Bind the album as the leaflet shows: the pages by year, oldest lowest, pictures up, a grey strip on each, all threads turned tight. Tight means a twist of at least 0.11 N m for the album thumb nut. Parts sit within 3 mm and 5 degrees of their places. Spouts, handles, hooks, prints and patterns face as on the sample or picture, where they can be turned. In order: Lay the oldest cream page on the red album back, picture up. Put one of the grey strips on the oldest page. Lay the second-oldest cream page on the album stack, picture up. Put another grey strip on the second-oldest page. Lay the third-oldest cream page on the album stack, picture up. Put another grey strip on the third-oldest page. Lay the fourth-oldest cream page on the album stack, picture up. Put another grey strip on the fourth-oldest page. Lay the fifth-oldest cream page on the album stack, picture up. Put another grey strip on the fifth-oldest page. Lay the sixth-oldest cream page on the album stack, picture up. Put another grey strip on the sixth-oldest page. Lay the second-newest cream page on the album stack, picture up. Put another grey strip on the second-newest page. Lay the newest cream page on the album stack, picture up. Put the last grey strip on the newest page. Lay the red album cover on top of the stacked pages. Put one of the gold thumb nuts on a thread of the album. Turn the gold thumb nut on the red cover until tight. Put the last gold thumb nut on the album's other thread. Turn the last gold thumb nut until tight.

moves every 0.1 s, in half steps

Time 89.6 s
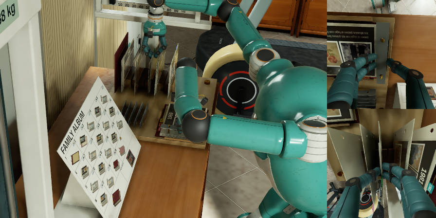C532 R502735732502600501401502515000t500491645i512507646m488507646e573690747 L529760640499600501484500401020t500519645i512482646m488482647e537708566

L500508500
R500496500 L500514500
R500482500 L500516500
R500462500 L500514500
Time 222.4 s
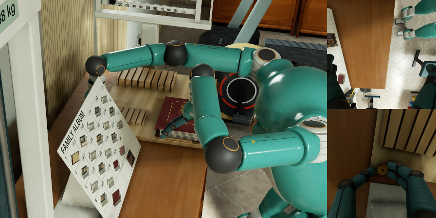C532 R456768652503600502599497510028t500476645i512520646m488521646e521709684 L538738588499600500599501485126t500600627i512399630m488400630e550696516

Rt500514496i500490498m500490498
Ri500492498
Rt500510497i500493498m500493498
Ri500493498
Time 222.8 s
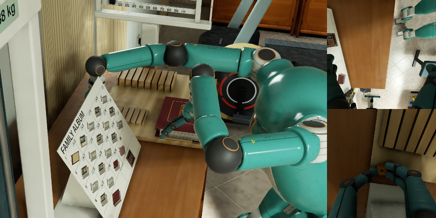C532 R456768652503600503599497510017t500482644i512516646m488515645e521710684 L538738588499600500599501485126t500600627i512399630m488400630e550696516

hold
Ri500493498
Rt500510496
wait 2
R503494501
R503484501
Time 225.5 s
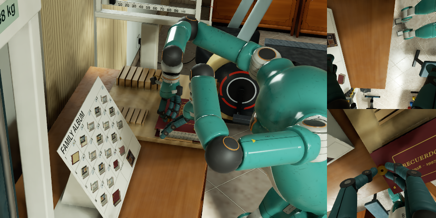C532 R517751644500600502555499584016t500483644i512516646m488515646e533698715 L538738588499600500599501485126t500600627i512399630m488400630e550696516

R504518498499498498500
hold
hold
R500500500
hold
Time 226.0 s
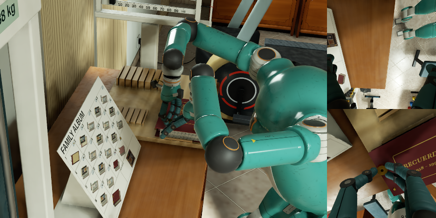C532 R518754644501600501553498585016t500483644i512516646m488515646e532700716 L538738588499600500599501485126t500600627i512399630m488400630e550696516

hold
R500506500
R500512500
R500514500
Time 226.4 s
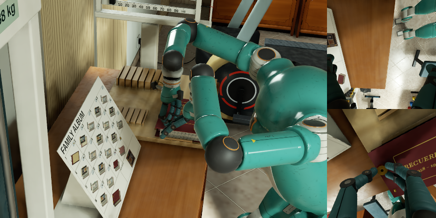C532 R518756644501600501553498585016t500483644i512516646m488515646e532700716 L538738588499600500599501485126t500600627i512399630m488400630e550696516

R500512500500508500500
R500508500500544500500e501496502
R500502500500584500500e501488497
R498500501500602500500
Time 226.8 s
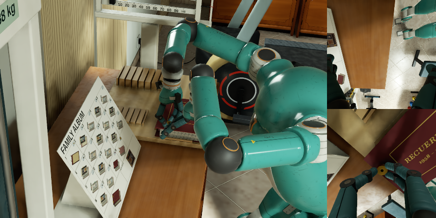C532 R519757644501600502577498564016t500483644i512515646m488515645e532700716 L538739588500600500599500485126t500600627i512399630m488400630e550696516

R498500501500608500500
R500502500500608500500e501490497
R500502500500606500500
R500500500500606500500
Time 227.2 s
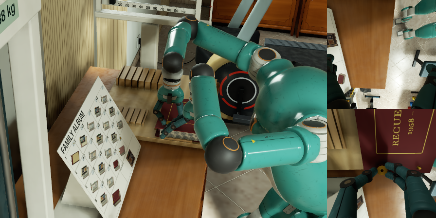C532 R518757644500600502599500489016t500483644i512516646m488515645e533698716 L538738588499600500599501485126t500600627i512399630m488400630e550696516

R500500500499608498500
R500502500499608498500e503488503
R502502499500606500500
R502500499500606500500
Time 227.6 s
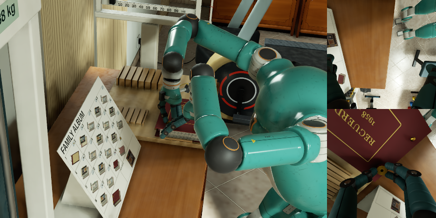C532 R518757644501600501553501415016t500482644i512515646m488515645e533696716 L538738588499600500599501485126t500600627i512399630m488400630e550696516

R502500499500608500500
R502500499500608500500
R502500499500606500500e501488497
R501500497499606498500
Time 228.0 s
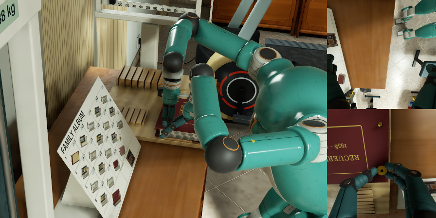C532 R519757644500600502486502401016t500482644i512515646m488515645e534695716 L538738588499600500599501485126t500600627i512399630m488400630e550696516

R501502497499608498500
R501502497500606500500
R501500497500608500500e500488496
R501500497500606500500
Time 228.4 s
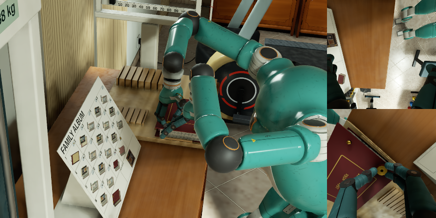C532 R519757644501600502414501449016t500482644i512515645m488515645e534693716 L538738588499600500599501485126t500600627i512399630m488400630e550695516

R501502497500606500500
R500502496500608500500e500492496 Le500500500
R500500496500606500500
R498500496499608498500
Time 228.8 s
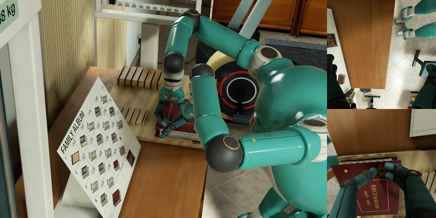C532 R519757644500600502404500527016t500482644i512515645m488515646e534691715 L538738589500600500599500485126t500600627i512399630m488400630e551695516

R498502496499606498500e501492497
R499502498500606500500
R499500498500608500500
R499500498500606500500e503486497
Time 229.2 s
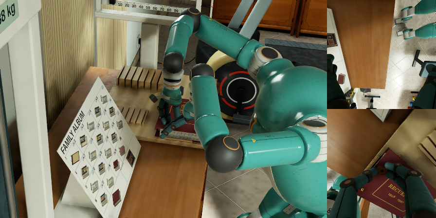C532 R519757644501600501444499583016t500483644i512515646m488515646e534689715 L538738588499600500599501485126t500600627i512399630m488400630e550695516

R497502499500598500500
R499500498500562500500
R499500498500524500500
hold
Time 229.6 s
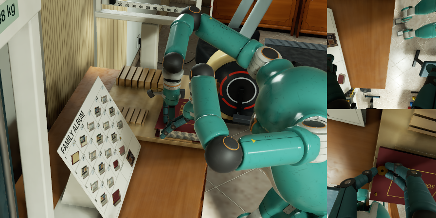C532 R519757644501600502488499599016t500483644i512516646m488515646e535688714 L538738588499600500599501486126t500600627i512399630m488400630e550695516

hold
R500502500500500500500t500507498i500494498m500495498
R500502500500494500500t500502499i500498499m500498499
R500502500500456500500t500499500i500501500m500501500
R500502500500414500500t500498500i500502500m500502500
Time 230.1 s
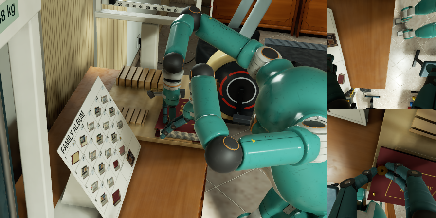C532 R519757644501600502475498597018t500482644i512517646m488516646e535688714 L538738588499600500599501485126t500600627i512399630m488400630e550695516

R500500500500392500500t500497500i500502500m500503500
R500500500500388500500t500498500e499506503
R500500500500388500500
R501500502500390500500i500502500m500501500
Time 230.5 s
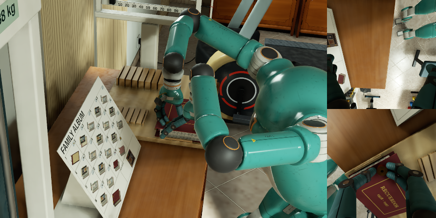C532 R519757644501600502418499557022t500479644i512519646m488519646e534690715 L538738588499600500599501486126t500600627i512399630m488400630e551695516

R501502502500388500500t500499500m500502500
R501500502500388500500i500502501m500502501e501502502
R501500502500390500500t500498501i500502501m500502501 L500500500
R498498501500390500500
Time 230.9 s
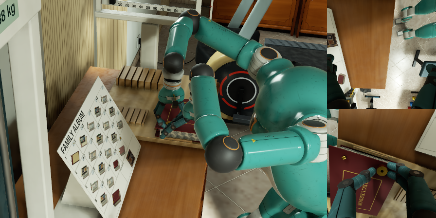C532 R519758644501600502402501478025t500479645i512521646m488521646e534692715 L538738588500600500599501485126t500600627i512399630m488400630e550695516

R498500501500390500500
R498500501500388500500
R500500500500388500500e498506501
R500500500500390500500
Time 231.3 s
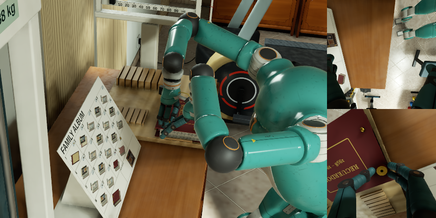C532 R519757644501600502460502408027t500477645i512521647m488521647e534694716 L538738588499600500599501485126t500600627i512399630m488400630e550695516

R498500501500390500500m500501500
R498500501500390500500e499506503
R500500500500388500500
R499500498500388500500
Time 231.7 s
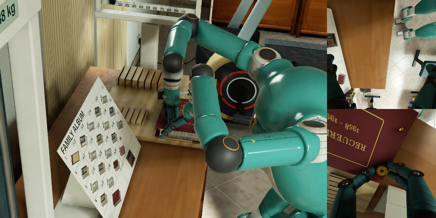C532 R519757644501600502531501405028t500477645i512521647m488522647e533696716 L538738588500600500599501485126t500600627i512399630m488400630e550696516

R499500498500390500500e498506501
R500502500500388500500
R500500500498390501500
R499500498498390501500e500502500
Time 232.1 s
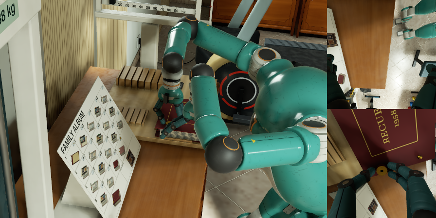C532 R519757644501600502591500459028t500477645i512521647m488522647e533698716 L538738588499600500599501486126t500600627i512399630m488400630e550696516

R499500498500390500500
R499500498501388502500
R500502500501388502500
R500500500500390500500
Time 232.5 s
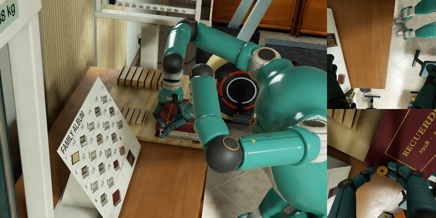C532 R518758644501600502588499548028t500477645i512521647m488522647e532700716 L538738588499600500599501485126t500600627i512399630m488400630e550695516

R502500499500388500500e499502498
R502500499500396500500t500504500i500496500m500496500
R500500500500436500500t500505500i500495500m500495500
Rt500505500i500495500m500495500
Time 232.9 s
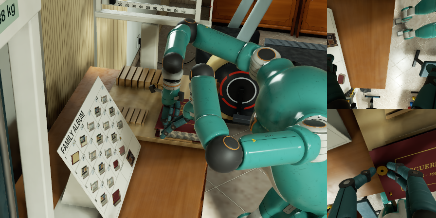C532 R519758644501600502536498593022t500480645i512519647m488520647e532701715 L538738588499600500599501485126t500600627i512399630m488400630e551695516

R500498500500500500500t500505500i500495500m500495500
R500498500500512500500t500502499i500498499m500499499
R500500500500548500500t500507497i500495498m500496498
R500500500500588500500t500511495i500492496m500493497
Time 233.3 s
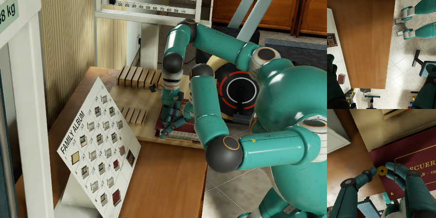C532 R519757644501600502543498590019t500482646i512517647m488517646e532701715 L538738588499600500599501485126t500600627i512399630m488400630e551695516

R501500502500606500500t500507497i500495498m500495498e503488501
R501500502500612500500m500496499
R500498500500610500500
R500498500500612500500
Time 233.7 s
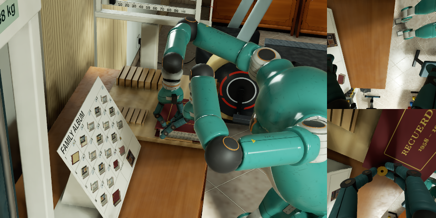C532 R518758644501600502597499524017t500483645i512516646m488516646e533699716 L538738588499600500599501485126t500600627i512399630m488400630e550695516

R500500500500612500500m500496499e502488499
R502500499500612500500
R502498499500612500500
R502498499499610498500
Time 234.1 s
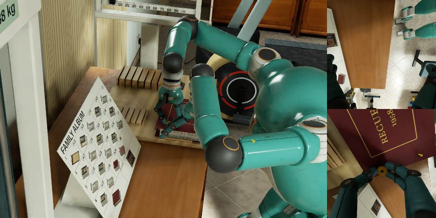C532 R518758644501600502583501444017t500482645i512516646m488516646e533697716 L538738588499600500599501485126t500600627i512399630m488400630e550696516

R502500499500610500500t500508497i500494498e502488499
R502500499500612500500t500509497m500495498
R502500499500612500500t500510496i500493497m500494498
R499500498500610500500
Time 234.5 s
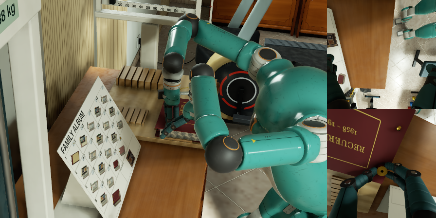C532 R519758644501600502515502401016t500483645i512515646m488516646e534696716 L538738588499600500599501486126t500600627i512399630m488400630e550695516

R499498498500610500500t500509497i500494498e500490500
R499498498500612500500t500508498i500495499m500496499
R499500498500612500500t500509497m500495499e504490498
R499500498500612500500t500511496i500493498m500494498
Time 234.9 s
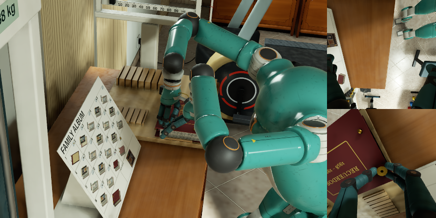C532 R519758644501600502437502423016t500482645i512515646m488516646e534694716 L538738588499600500599501486126t500600627i512399630m488400630e550695516

R500500500500610500500
R499500498500610500500t500512496m500493498e503490501
R499500498500610500500t500510497i500494498m500494499
R499500498500612500500t500508497i500495498m500496499
